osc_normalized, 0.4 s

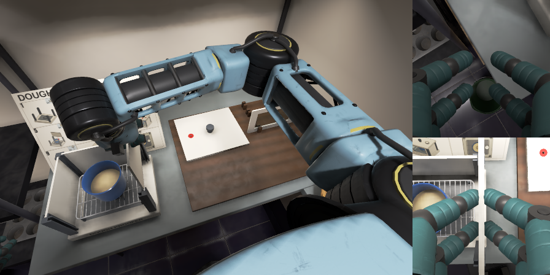R 473 -28 279, 47 -13 -87, -25 -97 1, 0, tips 18 -7 130, 19 8 130, -19 7 131, -19 -7 130. L 461 364 90, 36 -33 -87, -71 -70 -3, 16, tips 19 16 131, 19 -16 131, -19 -16 131, -19 16 131. Base. Head -32 52. Camera 118 -37 657, 53 -33 -79, -52 -85 0

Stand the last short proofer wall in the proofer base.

[0.003, -0.003, -0.038, 0.000, 0.000, 0.000, 1.00, 0.000, 0.000, 0.000, 0.000, 0.000, 0.000, 0.000, 0.000, 0.000, 0.000, 0.000, 0.000, 0.000, 0.000, 0.000, 0.000, 0.000, 0.000, 0.71, 0.000, 0.000, 0.000, 0.000, 0.000, 0.000, 0.000, 0.000, 0.000, 0.000, 0.000, 0.000, 0.000, 0.000, 0.000, 0.000, 0.000]
